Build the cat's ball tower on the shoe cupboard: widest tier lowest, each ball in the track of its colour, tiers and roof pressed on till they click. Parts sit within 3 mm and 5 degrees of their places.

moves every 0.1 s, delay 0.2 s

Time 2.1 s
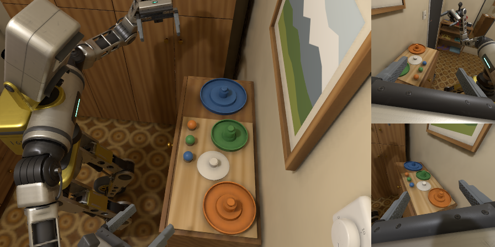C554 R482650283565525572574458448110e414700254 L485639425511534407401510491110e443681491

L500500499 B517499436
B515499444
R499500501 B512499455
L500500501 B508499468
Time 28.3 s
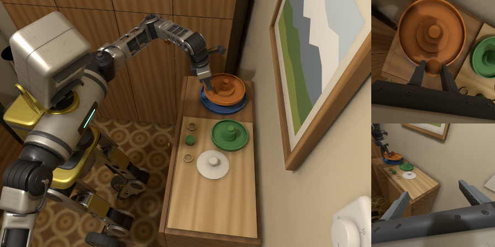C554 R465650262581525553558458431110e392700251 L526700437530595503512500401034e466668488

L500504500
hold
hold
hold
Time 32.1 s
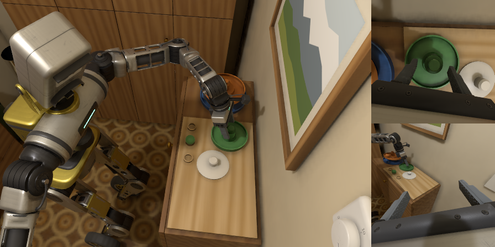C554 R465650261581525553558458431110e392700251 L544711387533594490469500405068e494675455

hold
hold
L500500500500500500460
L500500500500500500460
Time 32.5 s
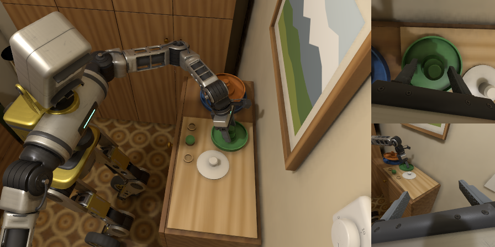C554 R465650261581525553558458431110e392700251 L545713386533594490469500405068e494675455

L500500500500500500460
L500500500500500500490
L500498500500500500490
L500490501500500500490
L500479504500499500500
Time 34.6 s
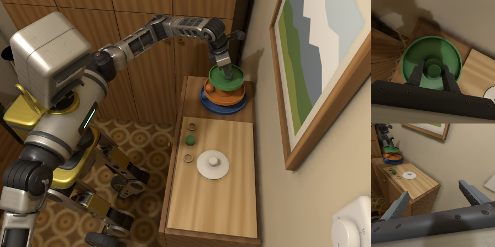C554 R465650262581525553558458431110e392700251 L543687439534594504512500401038e475665481

hold
L500503499
L501506499
L501507500
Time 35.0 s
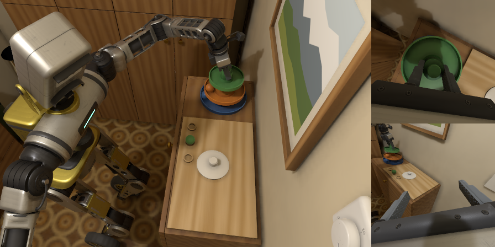C554 R465650261581525553558458431110e392700251 L543688439534594504512500401038e475666481

L500507500
L499508500
L500509500
L500510500
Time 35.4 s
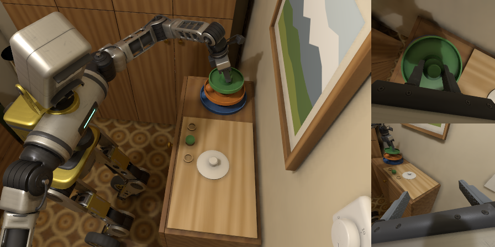C554 R465650261581525553558458431110e392700251 L543692439534594504512500401038e474667482

L500511500
L500514500
L500517500
hold
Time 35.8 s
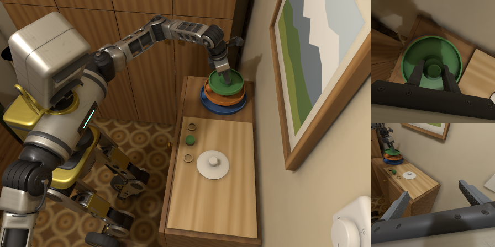C554 R465650261581525553558458431110e392700251 L543693439536593504513500401039e473667482

hold
L500511500
L500506500
L500502499
L500499499
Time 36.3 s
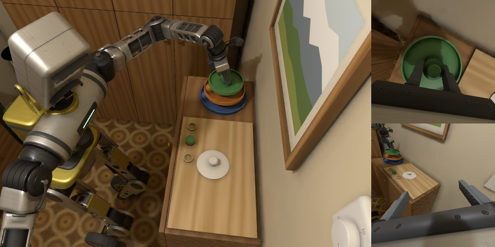C554 R465651261581525553558458431110e392700251 L543694439535593504513500401038e474667482

hold
hold
hold
hold
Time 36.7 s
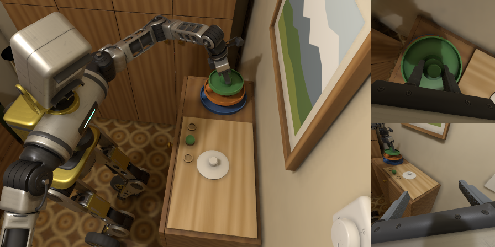C554 R465650261581525553558458431110e392700251 L543693439535594505513500401038e474667482

L499499500500500501524
hold
hold
hold
L500499500
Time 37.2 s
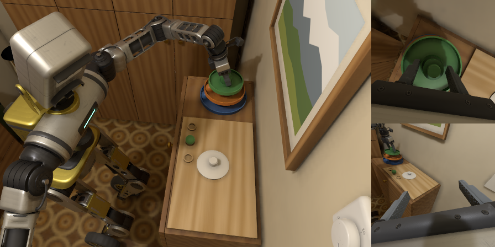C554 R465650261581525553558458431110e392700251 L543693439534594505513500401062e474667482

L495492499500501500500
L488483495500502500500
L479479486500506500500
L472479475500511501500
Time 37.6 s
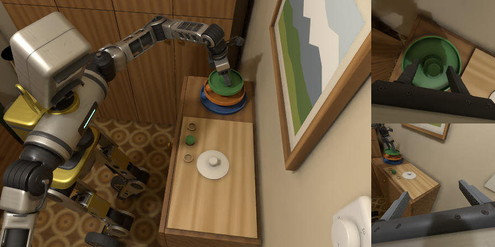C554 R465650261581525553558458431110e392700251 L541691438534594504512500401062e474666482

L469487466500513502500e504492496
L469497459500514502500
L470504456500514502500
L471508456500514502500
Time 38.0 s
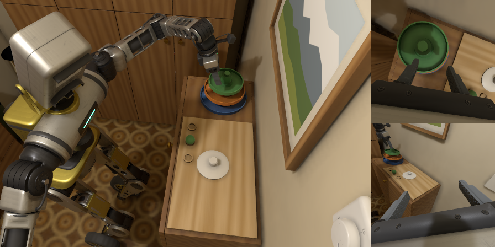C554 R465650261581525553558458431110e392700251 L527683424533594498493500400062e475663480

L473511456500514501500
L474513456500514501500
L475516456500514502500
L476518456500514502500
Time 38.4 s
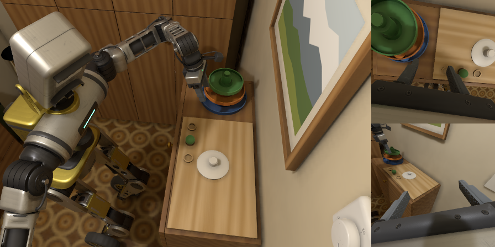C554 R465650261581525553558458431110e392700251 L515688404531595492472501404062e482664473

L478520457500513501500
L480521461500512501500
L486521470500508501500
L494518481e507504488
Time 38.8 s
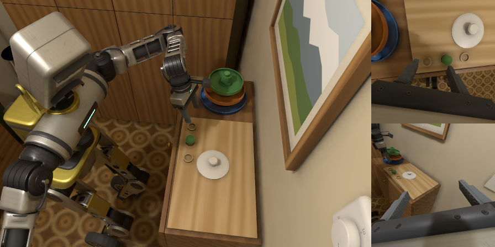C554 R465650261581525553558458431110e392700251 L505697386526596487453501412062e491667461

L498512491e503503494
L500506497e501503498
L501503499e500502500
hold
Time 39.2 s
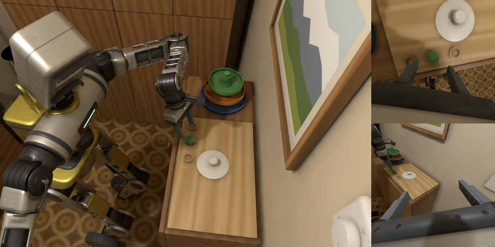C554 R465651261581525553558458431110e392700250 L503702380526596486451501413062e493669457

hold
hold
L502509500
L504518499
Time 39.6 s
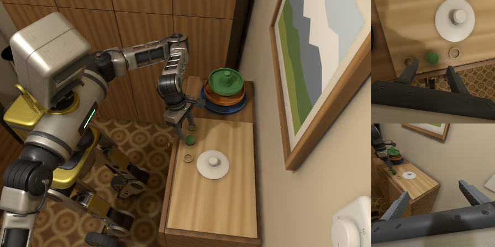C554 R465650261581525553558458431110e392700251 L503703380526596486451500413062e493669457

L506524498
L507526498
L505521498
L503513499
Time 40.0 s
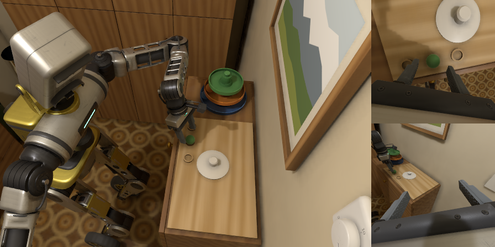C554 R465650261581525553558458431110e392700251 L506712379526596486451500413062e492674458

L501505499
hold
L500500500
L500500500500501500460
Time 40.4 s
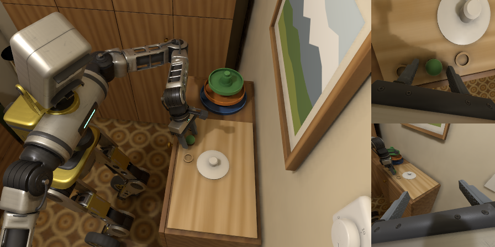C554 R465650261581525553558458431110e392700251 L507716379526596486451500413062e492676458

L500500500500501500460
L500500500500500500460
L500500500500500500490
L500498500500500500490
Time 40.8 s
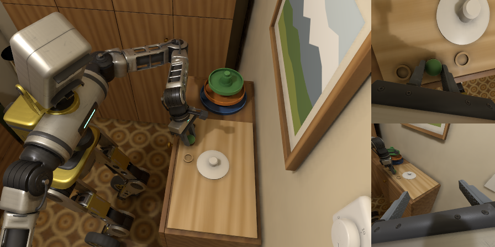C554 R465650261581525553558458431110e392700251 L507716379526596486450500413034e492676458

L501489502500499500490
L503478506500498500500
L508469518500493500500
L513466532500487500500
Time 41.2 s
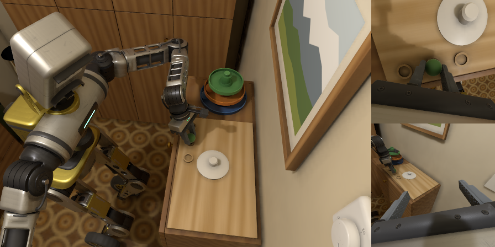C554 R465650261581525553558458431110e392700251 L507711380526596486452500412034e492674458

L516469541500484500500
L518474545500484500500
L520478548500484499500
L520481549500484499500
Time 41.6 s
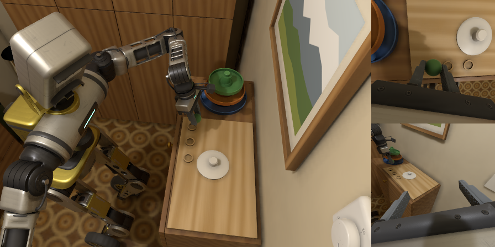C554 R465650261581525553558458431110e392700251 L514697397529595492472500404034e486668469

L520484549500484499500e479492522
L520486550501484499500e479493521
L520489551500484500500
L519492549500485500500
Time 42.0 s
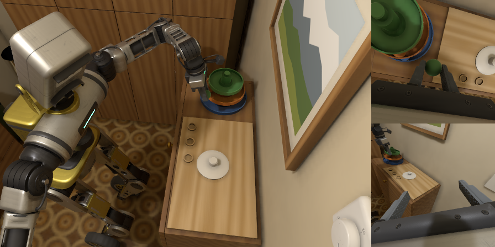C554 R465650261581525553558458431110e392700251 L523690419531595499496500400034e477665480

L516500539501490499500
L511507527501496499500
L506508514
L502506505
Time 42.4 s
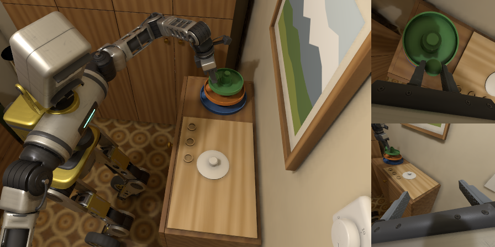C554 R465650261581525553558458431110e392700251 L530689436531595504512500401034e470665485

hold
hold
L500500499
hold
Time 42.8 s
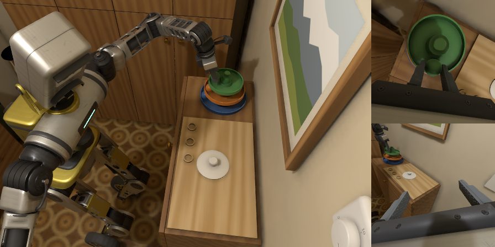C554 R465650261581525553558458431110e392700251 L530691438531595504512500401034e469666486

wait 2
L500505500
L499511500
L499512500500499500500
L500509500500499500510
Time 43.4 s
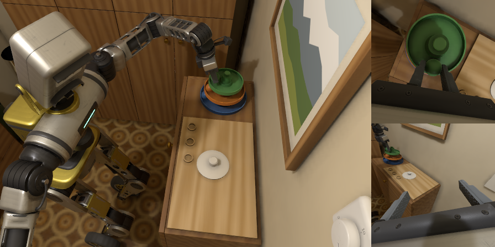C554 R465650261581525553558458431110e392700251 L530693437531595504511500401034e468666486

L500505500
hold
hold
L500498500
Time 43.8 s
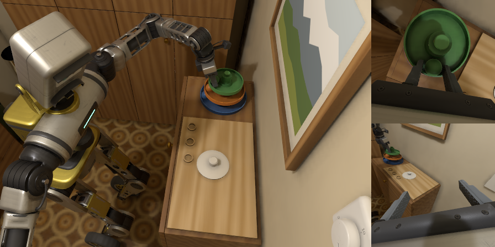C554 R465650261581525553558458431110e392700251 L530696437531595504512500401044e468667487

L500488500500501500500
L499477498500502500516
L497465489500506500500
L496460478500510500500
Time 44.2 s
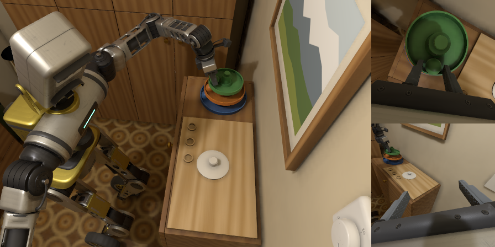C554 R465650262581525553558458431110e392700251 L530690437531595504511500401060e469666486

L495468464500512500500
L494482452500513499500e523484477
L495495446500513499500e520486479
L495503445499513499500e521490475
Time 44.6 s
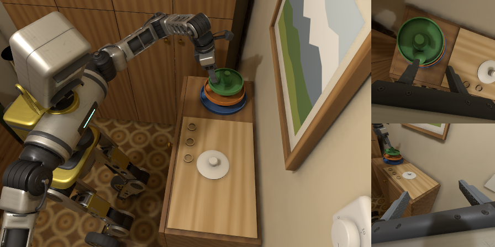C554 R465650261581525552558458431110e392700251 L528677422532595498493500400060e478661478

L495509446499513500500e522496472
L495512447500513500500
L495515447500513499500
L496517447499513499500
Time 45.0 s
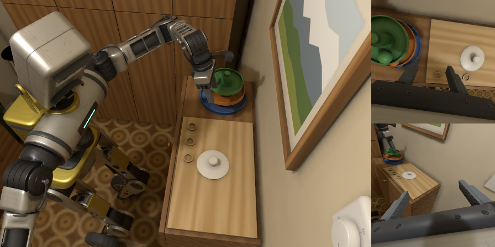C554 R465650261581525553558458431110e392700251 L525680398532595492474500404060e488658465

L496519448499513500500
L496521449499513500500
L497523451499513499500
L498524455499512499500
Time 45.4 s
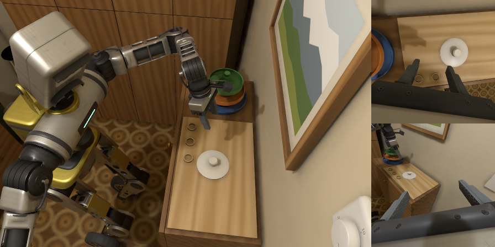C554 R465650261581525552558458431110e392700251 L523688375530594485455500411060e496661450

L500523465500508499500
L502520476500504500500
L502513487
L501507496
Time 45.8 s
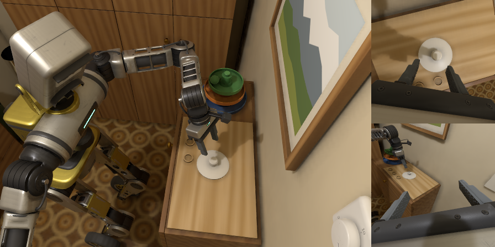C554 R465650261581525553558458431110e392700251 L523698359528594481444500417060e499665439

L501503500
hold
hold
hold
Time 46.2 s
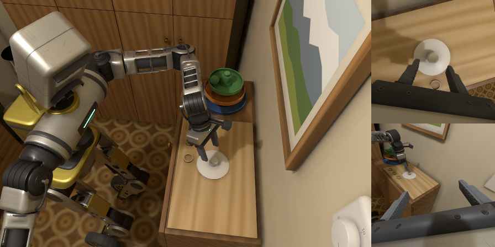C554 R465650261581525553558458431110e392700251 L523700358528594481444500417060e499666438

L502508499
L505517497
L507524496
L507526496
L505521496
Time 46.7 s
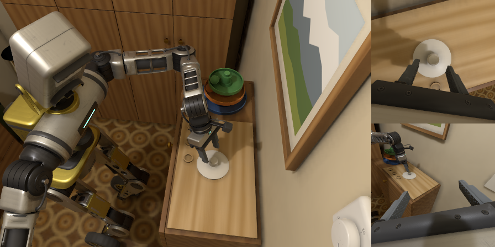C554 R465650261581525553558458431110e392700251 L525705357528594481444500417060e499669437

L504513497
hold
hold
L500500500500500499460
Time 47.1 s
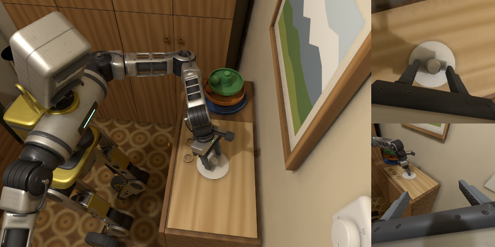C554 R465650261581525553558458431110e392700251 L527713355528594481444500417060e499672436

L500500500500500499460
L500500500500500500460
L500500500500500500490
L500498501500500500490
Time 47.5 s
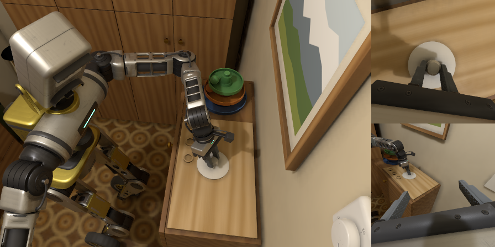C554 R465650261581525553558458431110e392700251 L527713355529594481444500417030e499672436

L500490504500500500490
L502479509500498500500
L504471522500494500500
L507467536500490500500
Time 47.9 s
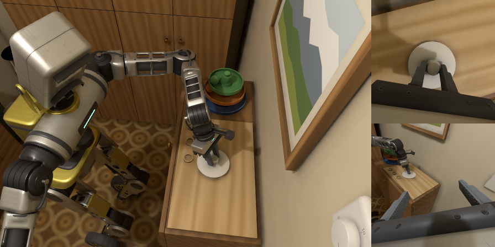C554 R465650261581525553558458431110e392700251 L528707359529594481446500416030e499670438

L508469545500487501500
L508472547500487501500
L509474548500487500500
L509475549500487500500
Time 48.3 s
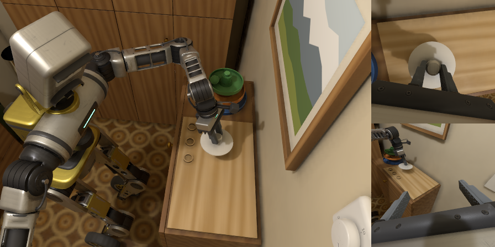C554 R465650261581525553558458431110e392700251 L531694378532594487462500407030e496664450

L509476549500487500500
L509478550501487500500e484488527
L509479551501487500500e484491525
L509479551500487500500e484494523
